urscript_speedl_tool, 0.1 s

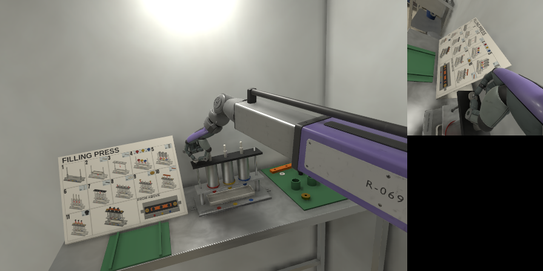R -68 320 742, -8 100 0, -90 -8 43, 0, tips 18 33 104, 19 61 105, 7 33 73, -8 29 66, -17 31 59. Base. Camera 1366, -4 29 96, 99 14 0

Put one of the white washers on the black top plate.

speedl(in_tool([-0.002, -0.001, 0.027, 0.00, 0.00, 0.00]), a=5)
rq_move(255)
set_thumb([0.000, 0.000, 0.000])
set_index([0.000, 0.000, 0.000])
set_middle([0.000, 0.000, 0.000])
set_ring([0.000, 0.000, 0.000])
set_little([0.000, 0.000, 0.000])
set_base([0.000, 0.000, 0.00])
